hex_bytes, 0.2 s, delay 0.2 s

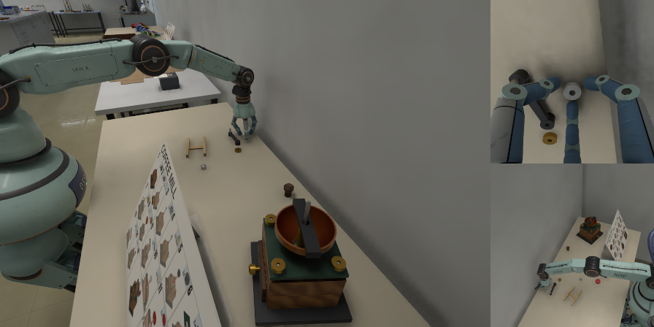R -3 525 980, 5 100 4, 91 -3 -40, 37, tips 0 -26 147, 22 13 147, -23 14 147. Base. Camera 1303, 0 57 82, 100 1 0

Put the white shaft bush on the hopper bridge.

800800800800800800DA48008298007D97E980081F7F2800800800800
